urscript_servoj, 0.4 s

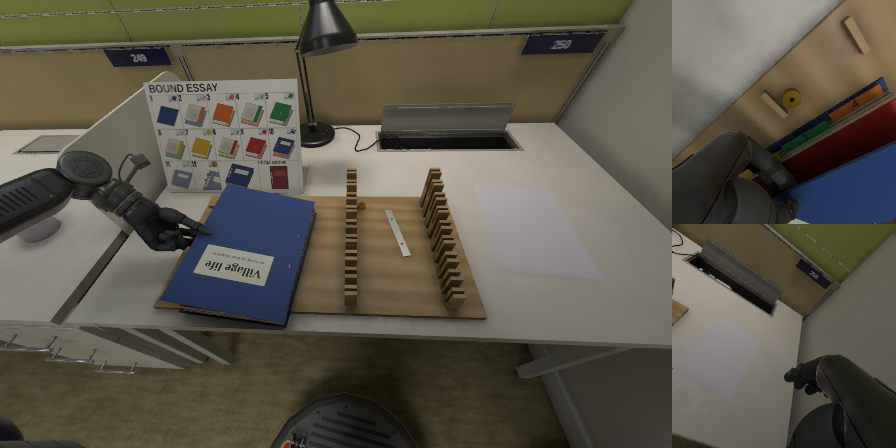R joints 36 105 18 98 105 -93 12, 369 -477 385, 0 0 -100, 100 0 0, 96, tips 15 -12 123, 21 106 124, 4 106 125, -13 107 122, -28 104 102. L joints 99 86 -99 90 129 -81 96, 419 388 87, 8 -97 -25, 13 -24 96, 0, tips 15 -39 124, 23 -50 125, 7 -53 124, -10 -43 56, -22 -41 51. Torso joints 173. Base. Head 13 40. Camera 162 19 499, 62 17 -76, 22 -98 -4
servoj([0.6209, 1.8250, 0.3115, 1.7132, 1.8327, -1.6307, 0.2176]) # right
rq_move(0) # right
set_thumb([0.015, -0.012, 0.123]) # right
set_index([0.021, 0.106, 0.124]) # right
set_middle([0.004, 0.106, 0.125]) # right
set_ring([-0.013, 0.107, 0.122]) # right
set_little([-0.028, 0.104, 0.102]) # right
servoj([1.7344, 1.4990, -1.7249, 1.5643, 2.2595, -1.4181, 1.6686]) # left
rq_move(255) # left
set_thumb([0.015, -0.039, 0.124]) # left
set_index([0.023, -0.050, 0.125]) # left
set_middle([0.007, -0.053, 0.124]) # left
set_ring([-0.010, -0.043, 0.056]) # left
set_little([-0.022, -0.041, 0.051]) # left
set_torso([0.173])
set_base([0.000, 0.000, 0.0000])
set_head([0.2224, 0.6935])

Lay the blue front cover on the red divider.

servoj([1.7323, 1.4977, -1.7258, 1.5632, 2.2538, -1.4179, 1.6718]) # left
set_thumb([0.019, -0.058, 0.116]) # left
set_index([0.020, -0.040, 0.120]) # left
set_middle([0.005, -0.045, 0.120]) # left
set_ring([-0.010, -0.042, 0.056]) # left
set_little([-0.021, -0.041, 0.052]) # left
set_head([0.2239, 0.6941])
